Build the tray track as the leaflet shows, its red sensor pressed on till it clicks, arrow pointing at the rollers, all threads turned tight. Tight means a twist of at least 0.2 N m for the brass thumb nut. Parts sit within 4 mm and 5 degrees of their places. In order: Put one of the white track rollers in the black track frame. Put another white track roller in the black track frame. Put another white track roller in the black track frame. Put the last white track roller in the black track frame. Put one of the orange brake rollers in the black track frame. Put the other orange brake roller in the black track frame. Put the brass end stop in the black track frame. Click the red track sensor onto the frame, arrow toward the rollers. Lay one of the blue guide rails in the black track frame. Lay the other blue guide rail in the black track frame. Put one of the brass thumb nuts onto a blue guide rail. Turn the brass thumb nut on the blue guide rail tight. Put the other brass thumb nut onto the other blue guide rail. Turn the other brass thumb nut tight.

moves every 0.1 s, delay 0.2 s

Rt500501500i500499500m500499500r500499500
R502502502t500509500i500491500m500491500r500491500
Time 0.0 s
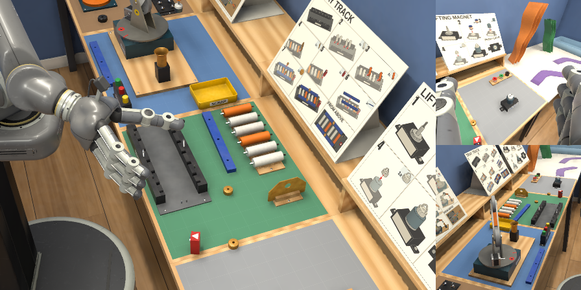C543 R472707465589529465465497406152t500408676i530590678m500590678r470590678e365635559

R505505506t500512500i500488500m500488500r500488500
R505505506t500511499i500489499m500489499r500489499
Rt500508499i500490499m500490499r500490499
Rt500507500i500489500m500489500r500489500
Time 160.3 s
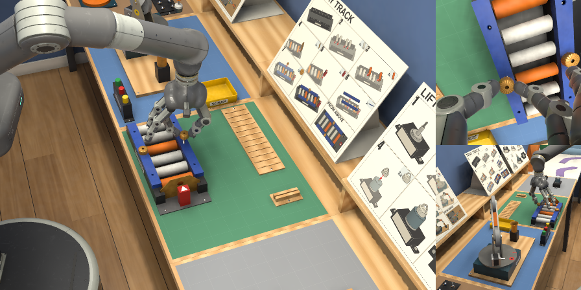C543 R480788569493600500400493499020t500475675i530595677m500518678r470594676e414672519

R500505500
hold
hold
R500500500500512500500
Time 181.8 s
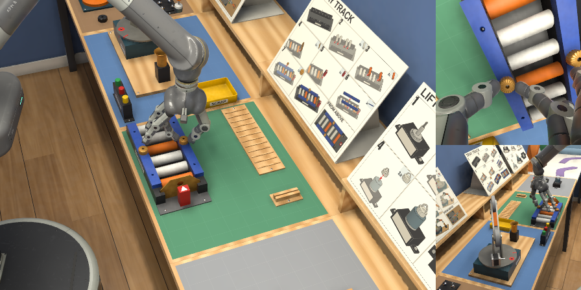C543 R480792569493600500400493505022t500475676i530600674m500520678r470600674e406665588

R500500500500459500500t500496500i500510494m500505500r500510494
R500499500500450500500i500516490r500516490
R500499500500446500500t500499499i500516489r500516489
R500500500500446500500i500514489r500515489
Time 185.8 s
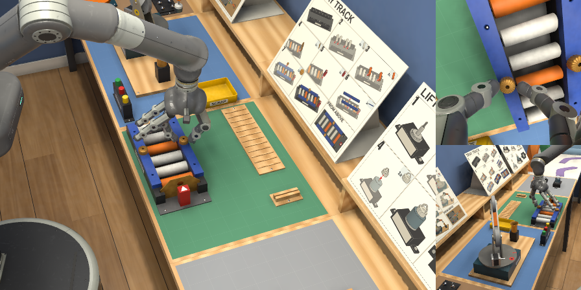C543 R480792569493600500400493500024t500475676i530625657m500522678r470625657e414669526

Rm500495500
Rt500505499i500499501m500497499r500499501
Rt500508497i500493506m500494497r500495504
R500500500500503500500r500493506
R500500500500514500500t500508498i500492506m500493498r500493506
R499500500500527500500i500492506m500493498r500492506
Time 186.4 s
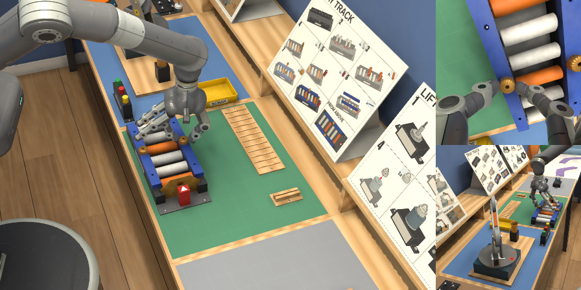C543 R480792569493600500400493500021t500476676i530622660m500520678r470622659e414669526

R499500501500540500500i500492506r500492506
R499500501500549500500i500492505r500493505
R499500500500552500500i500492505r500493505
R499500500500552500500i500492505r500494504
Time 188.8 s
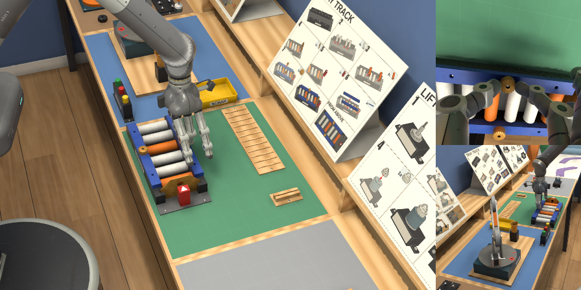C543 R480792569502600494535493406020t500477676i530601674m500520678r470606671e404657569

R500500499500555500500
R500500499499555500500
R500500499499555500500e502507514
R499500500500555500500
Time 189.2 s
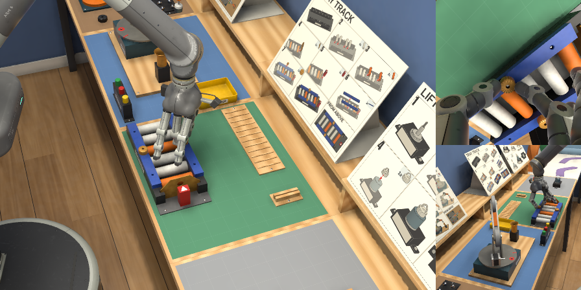C543 R480792569496600494443493418020t500476677i530601674m500520678r470606671e406662580

R499500499500554500500
R499500500500545500500
R499500500500533500500
R499500500500519500500
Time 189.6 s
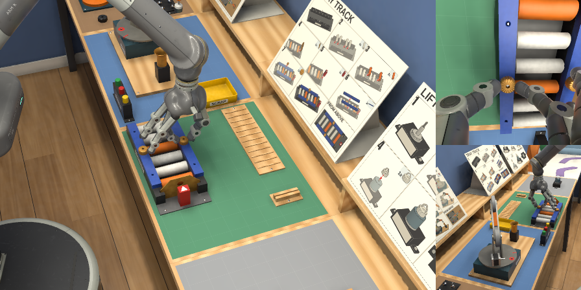C543 R480792569493600499401493486020t500476677i530601674m500520678r470606671e406665586

R499500500
hold
hold
R499499500500499500500t500504499m500496499r500499500
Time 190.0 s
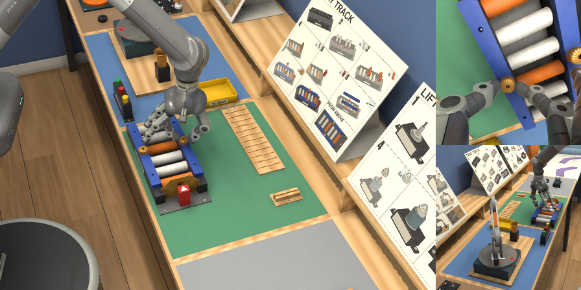C543 R480792569493600501401493510020t500476677i530601674m500520678r470606671e406665587

R499499500500498500500t500501500m500499500r500499500
R499499500500496500500t500499500m500501500r500501500
R499499500500492500500t500498500m500503500
R500500500500482500500t500497500m500504500
R500500500500471500500t500495499i500504498m500505500r500502498
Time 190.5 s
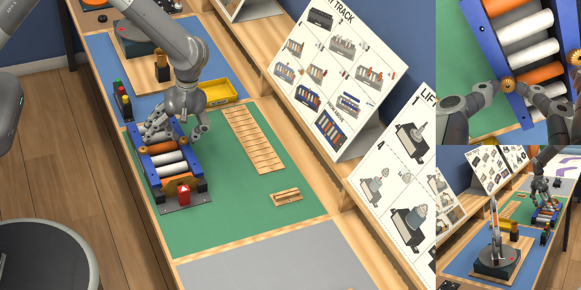C543 R480792569493600500400493505023t500475677i530601674m500521678r470607671e406665586

R500500500500460500500i500514491m500504500r500505496
R500500500500451500500t500498499i500516490r500514489
R500500500500447500500i500515489r500517487
R500500500500447500500t500501500i500512491
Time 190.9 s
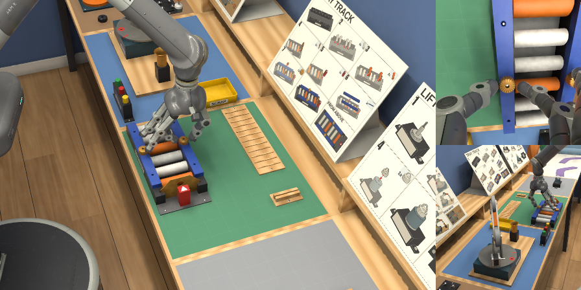C543 R480792569493600497406493465031t500471677i530605672m500525678r470606671e406664584

R500500500500447500500i500508493r500507494
R500500500500447500500t500501500i500506495r500505496
R500499500500447500500r500505496
R500500500500450500500i500504496r500505496e499493478
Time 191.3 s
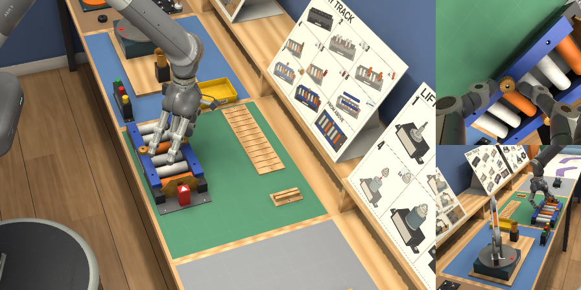C543 R480792569498600493472493404032t500471676i530623659m500526678r470620662e405659575

R500500500500459500500i500504496r500504496
R500500499500470501500
R500500500500484501500i500504496r500502498
Rr500504496
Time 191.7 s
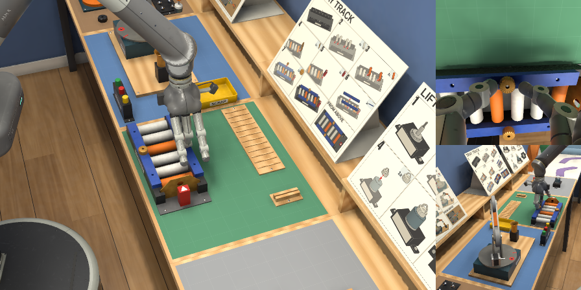C543 R480792569503600493539492408032t500471676i530622660m500526678r470623659e404657568

R500500500501500500500
hold
hold
Rt500505500i500503497m500495500r500503497
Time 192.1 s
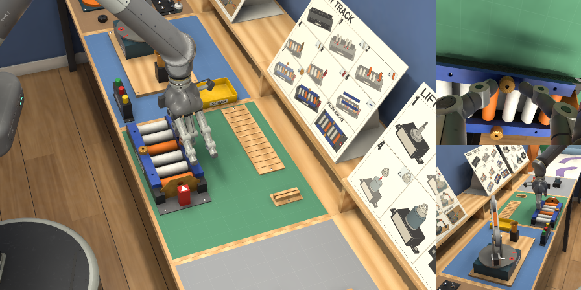C543 R480792569503600494548493412032t500471676i530622660m500526678r470622659e405657567

Rt500506500
Rm500495500
Rt500501500m500494500r500503497
Rm500495500
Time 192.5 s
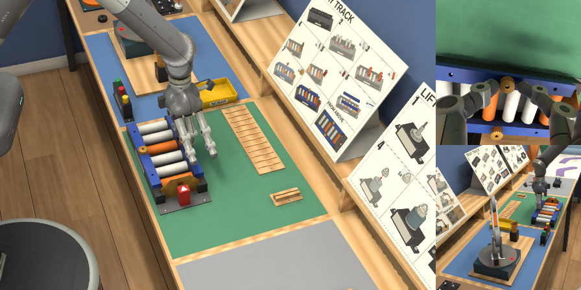C543 R480792569503600494548493412026t500474676i530621660m500523678r470621660e405657567

Rt500502499m500499499
Rt500511497i500502498m500487495r500502498
Rt500520493i500498501m500476489r500499501
R500500500500502500500t500525489i500495504m500467483r500495504
R500499500500512500500t500524490i500493505m500468484r500493505
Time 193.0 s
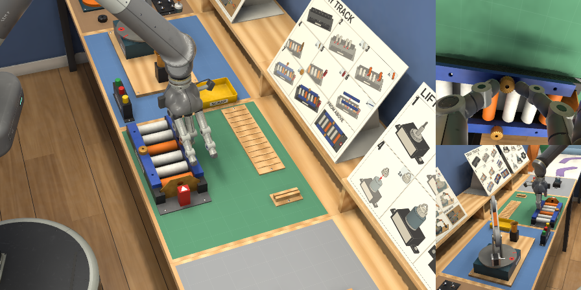C543 R480792569503600494547493412021t500475676i530621661m500520678r470620661e405657567

R500499499500522500500i500495504m500468484r500492506
R500501499500528500500t500522491i500497502m500475489r500492506
R499504501500531500500t500512495m500477488r500492505
R499504501499532500500t500513494m500475487r500495503
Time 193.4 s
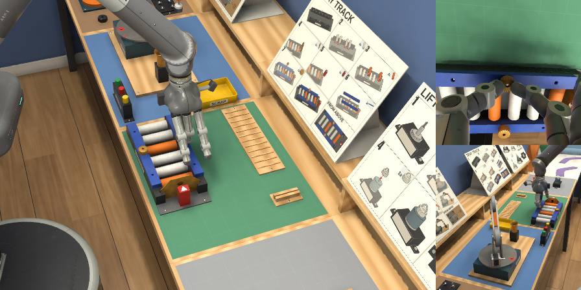C543 R480791569502600494526493404003t500486672i530609670m500512675r470613667e404657570

R500504501500532501500i500501499r500499501
R500504501500532501500t500514494m500474486r500496502
R500504501500532500500
R500504501499527500500i500503498r500498501
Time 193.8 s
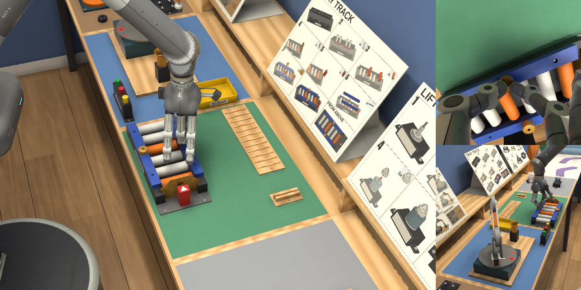C543 R480791569498600494478494403003t500486673i530605672m500512675r470607670e405659575

R500504501499520500500r500497501
R500504501500511500500r500496502
hold
Rr500496502
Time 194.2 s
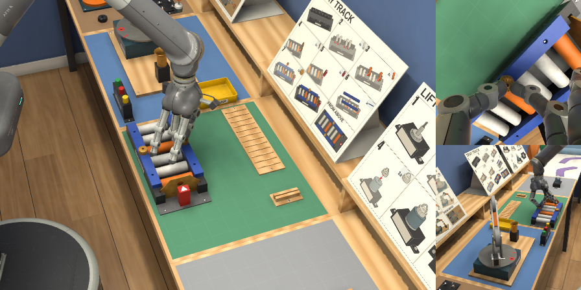C543 R480791569497600494446493416003t500486673i530604673m500513676r470602673e405660578

hold
R500504501500503501500
R500504501500513501500r500498501
R500504501500523500500
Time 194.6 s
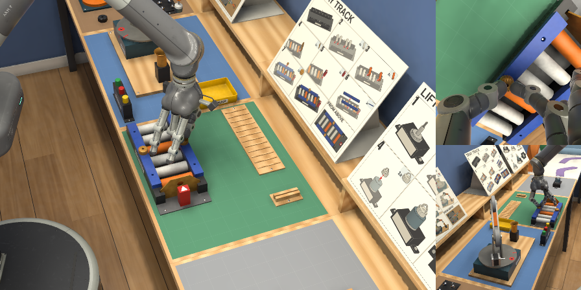C543 R480791569496600495444493417004t500486673i530604673m500513676r470598675e405660578

R500504501499529500500
R500504501500532500500
R501505500500533500500
R500505500500534501500
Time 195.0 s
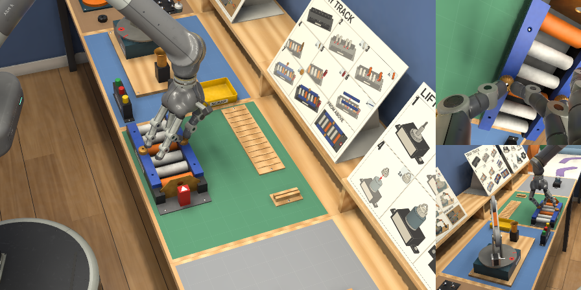C543 R479791569495600497417494445004t500486673i530604673m500513676r470596676e405662581

R500505500500533501500
R500505500500532501500
R500505499499527501500
R500505498499521501500
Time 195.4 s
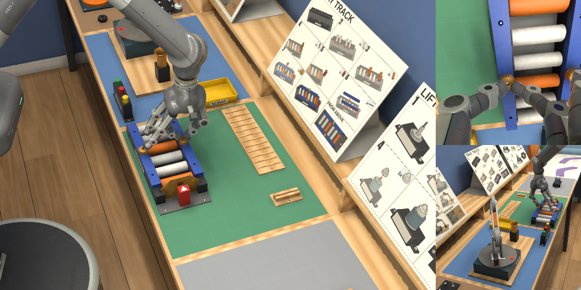C543 R479790570494600500401494490004t500486673i530604673m500514676r470596676e406664585

R500505498500513500500
hold
hold
Rt500513494i500505497
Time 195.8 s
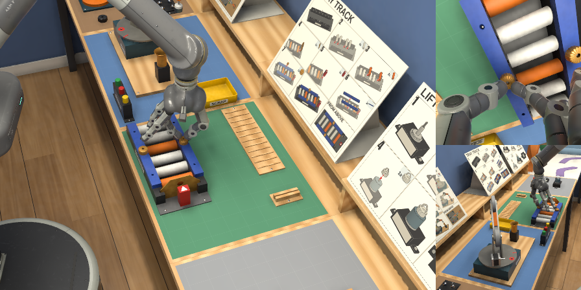C543 R480790570494600502401494509004t500486673i530604673m500514676r470596676e405664587

Rt500504497i500509494m500483491r500507496
Rt500488502i500509494m500505499r500519488
Rt500479503i500513490m500520501r500521487
Rt500476504m500523502
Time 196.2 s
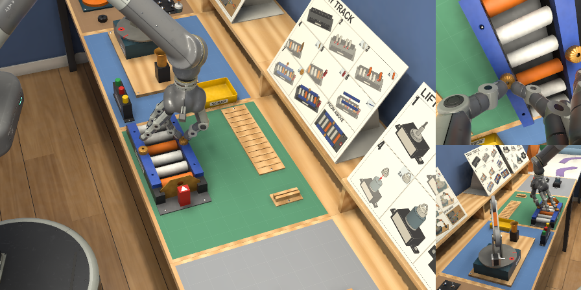C543 R480791570494600502401494509005t500486672i530611668m500514676r470602673e405665587

R500504498t500472504r500513490
Rt500486502i500506495m500509501r500509493
Rt500495500m500502500
R499498500t500501500
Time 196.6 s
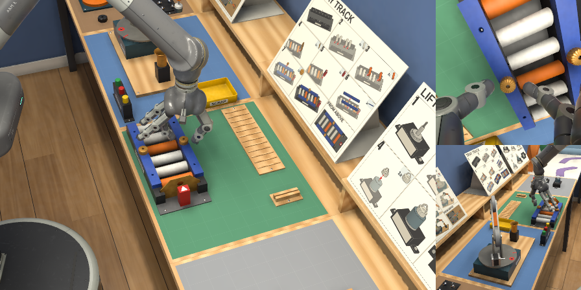C543 R480792569494600501401494510052t500461676i530616664m500535678r470622660e406665587

R499488500500499500500i500505496
R498476500500495498500t500502500i500505496
R493468499501486492500i500505496e470470485
R488466498501477486500i500503497e458460477
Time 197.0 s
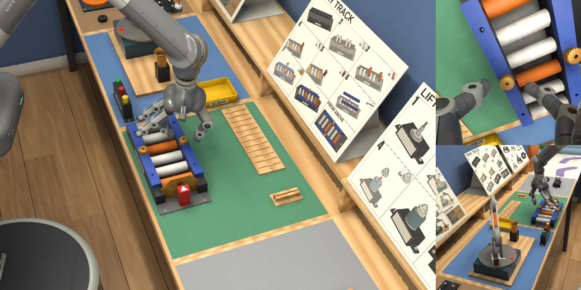C543 R479786569495600501400495507051t500461676i530621660m500536678r470625657e403662586

R486468498499473483500e452461474
R487472499497473482500i500502498
R488473499496473483500
R487473498495474484500
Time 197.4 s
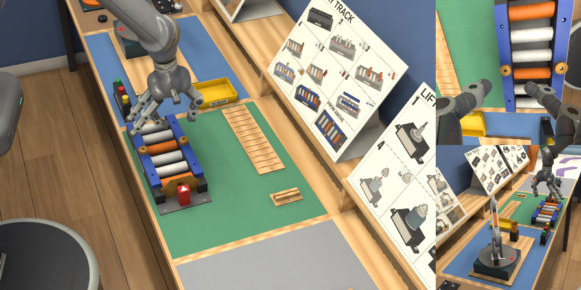C543 R474773569519598503407519468051t500462676i530624657m500536678r470625657e383645575

R486478498495479486500
R487485498495485490500
R492492499497493495500
hold
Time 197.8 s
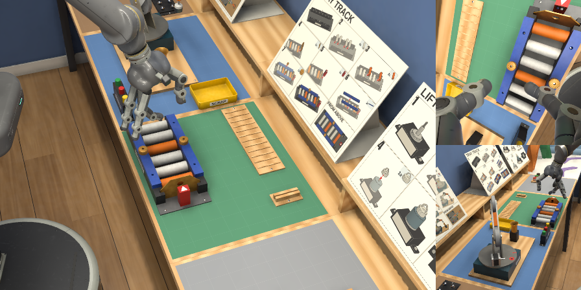C543 R469763568538592505428533439050t500462676i530625657m500536678r470625657e365637563

R500501500500500500500
hold
hold
hold
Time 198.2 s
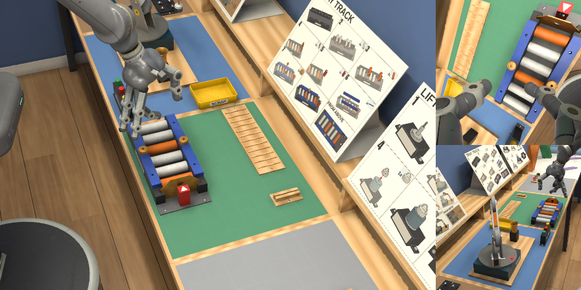C543 R468762568539592505430534437050t500462676i530625657m500536678r470625657e364637562

hold
hold
hold
hold
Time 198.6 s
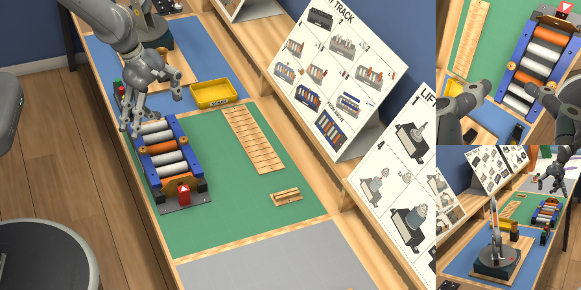C543 R468762568539592505430533437050t500462676i530625657m500536678r470625657e364637562

hold
hold
hold
hold
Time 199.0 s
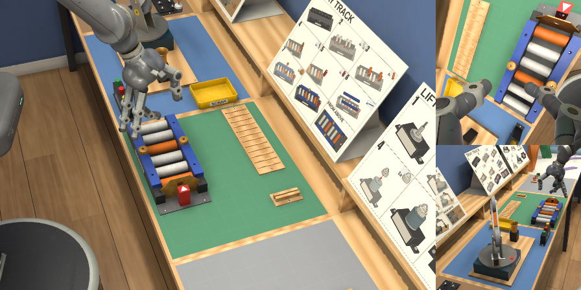C543 R468762568539592505430533437050t500462676i530625657m500536678r470625657e364637562

done
